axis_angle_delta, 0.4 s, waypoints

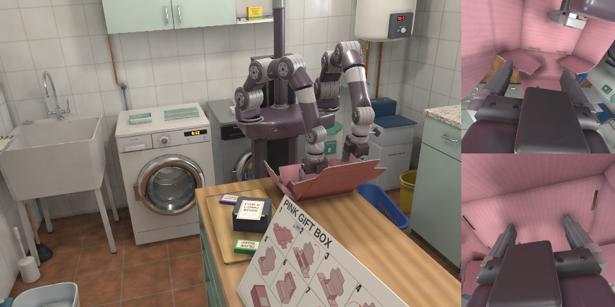R 408 -26 15, 0 0 -100, 1 -100 0, 92. L 442 117 99, -20 0 -98, -98 -1 20, 94. Base. Camera 1630 -613 746, -90 19 -39, 23 97 -6

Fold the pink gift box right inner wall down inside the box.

right position: 0.0 0.0 -1.0; rotation: 0.23 -0.41 0.88 0.2
left position: -4.1 -0.1 -0.5; rotation: 0.02 0.23 -0.97 8.2; gripper: 9.4
base: -0.1 0.0 0.0
